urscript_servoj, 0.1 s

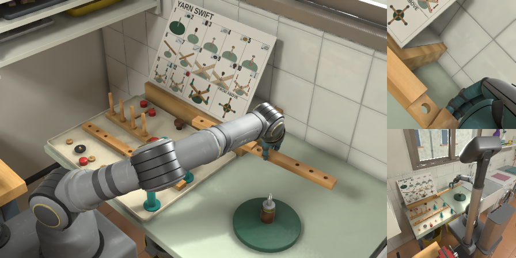R joints 66 55 66 79 -35 42 -16, 588 -166 148, -1 8 -100, 98 18 1, 24, tips 14 20 104, 17 57 105, 4 56 106. Torso joints 579. Base. Camera -265 -717 991, 57 56 -61, 70 -72 0
servoj([1.1523, 0.9598, 1.1498, 1.3755, -0.6142, 0.7280, -0.2870])
rq_move(178)
set_thumb([0.014, 0.020, 0.104])
set_index([0.017, 0.057, 0.105])
set_middle([0.004, 0.056, 0.106])
set_torso([0.579])
set_base([0.000, 0.000, 0.0000])

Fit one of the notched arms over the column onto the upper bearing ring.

servoj([1.3235, 1.0296, 1.2379, 1.3280, -0.5606, 0.8662, -0.5461])
rq_move(225)
set_thumb([0.016, 0.044, 0.096])
set_index([0.017, 0.041, 0.100])
set_middle([0.004, 0.047, 0.102])
set_base([0.000, 0.000, -0.0004])
